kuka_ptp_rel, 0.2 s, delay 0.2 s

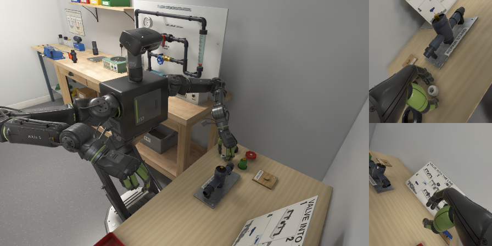R joints 50 105 -39 130 97 -36 10, 406 -323 221, 31 14 -94, 86 38 34, 30, tips 15 24 124, 24 69 125, 7 70 125, -10 40 66, -21 39 60. L joints 67 70 -81 128 50 -56 46, 418 218 19, 0 0 -100, -93 37 0, 43, tips 15 -18 124, 24 -76 125, 6 -76 125, -10 -40 66, -22 -39 60. Torso joints 396. Base. Camera 773 -592 713, -52 68 -51, 77 64 5

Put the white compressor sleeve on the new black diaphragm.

L: GRIP(31.5)
L: SET_thumb({thumb_x 0.1, thumb_y -1.9, thumb_z -0.5})
L: SET_index({index_x 0.0, index_y 3.6, index_z -0.5})
L: SET_middle({middle_x 0.0, middle_y 2.2, middle_z 0.0})
